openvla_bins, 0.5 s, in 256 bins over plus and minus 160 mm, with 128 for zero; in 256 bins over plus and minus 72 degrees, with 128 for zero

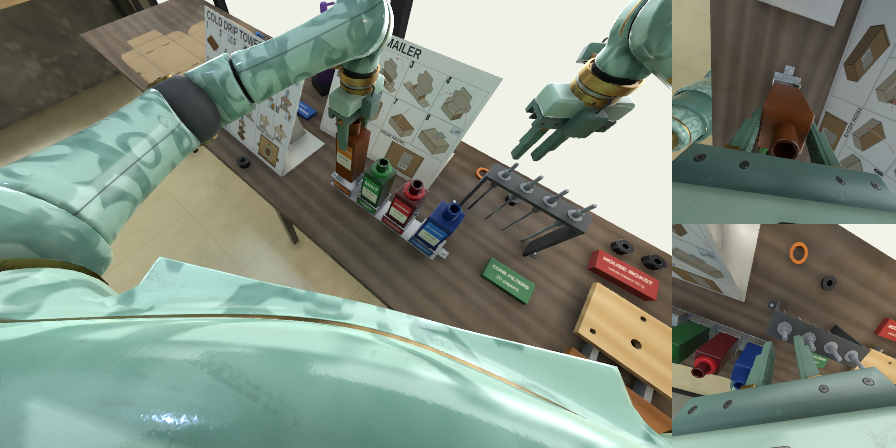R 376 -140 437, 0 44 90, 100 9 -4, 28. L 38 -201 515, -1 43 90, 66 -68 33, 58. Base. Camera 568, 0 -43 -90

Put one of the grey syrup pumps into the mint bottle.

128 128 129 128 128 129 65 128 129 130 128 128 128 111 128 128 128
